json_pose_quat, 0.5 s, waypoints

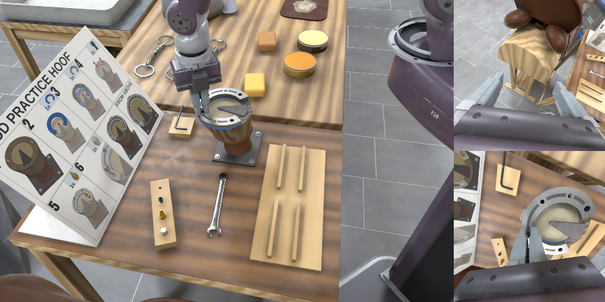R 340 -490 152, 0 0 -100, -97 23 0, 8. L 358 201 298, 69 -28 -67, -37 -93 0, 94. Base. Camera 590 100 699, -31 -60 -74, -86 51 -5
{"right": {"position": [0.340, -0.490, 0.152], "rotation": [0.001, -0.620, 0.785, 0.002], "gripper": 0.008}, "left": {"position": [0.358, 0.201, 0.298], "rotation": [0.077, 0.896, -0.174, 0.400], "gripper": 0.094}, "base": [0.000, 0.000, 0.000]}

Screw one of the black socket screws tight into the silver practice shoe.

{"right": {"position": [0.341, -0.490, 0.153], "rotation": [0.001, -0.243, 0.970, 0.002], "gripper": 0.000}, "left": {"position": [0.358, 0.201, 0.297], "rotation": [0.078, 0.897, -0.174, 0.400]}}
